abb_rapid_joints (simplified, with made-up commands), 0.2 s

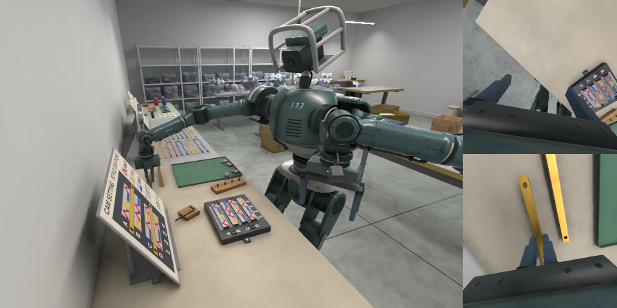R joints 75 44 -88 51 -93 77 111, 573 -407 37, 0 1 -100, -97 23 0, 13. L joints 136 90 -121 133 -80 100 -113, 297 349 232, 0 0 -100, 39 -92 0, 110. Torso joints 420. Base. Camera 752 634 574, -49 -79 -38, -85 53 0
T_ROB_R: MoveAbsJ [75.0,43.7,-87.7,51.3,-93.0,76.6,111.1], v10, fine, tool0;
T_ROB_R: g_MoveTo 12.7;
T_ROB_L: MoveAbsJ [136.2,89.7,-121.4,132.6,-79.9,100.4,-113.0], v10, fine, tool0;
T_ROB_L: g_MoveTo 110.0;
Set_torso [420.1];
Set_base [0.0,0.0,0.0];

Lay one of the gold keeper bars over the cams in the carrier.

T_ROB_R: MoveAbsJ [77.8,46.3,-87.4,56.9,-93.3,79.6,114.0], v200, fine, tool0;
T_ROB_R: g_MoveTo 7.7;
Set_base [-0.2,0.0,0.0];
